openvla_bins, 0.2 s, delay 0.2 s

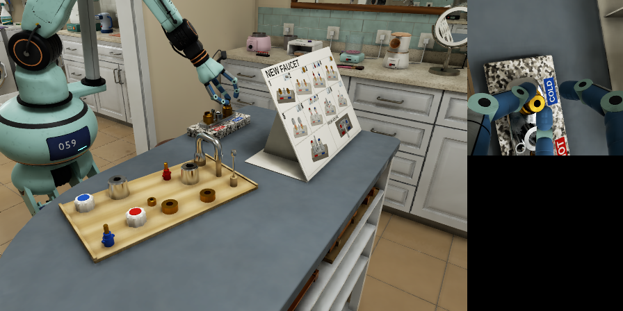R -17 -198 1182, 56 71 43, 28 33 -90, 24, tips 0 -19 149, 21 13 146, -14 7 147. Camera 1292, 0 -89 -45

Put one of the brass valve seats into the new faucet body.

128 130 129 128 128 128 16 128 128 128 128 128 128 128 128 128
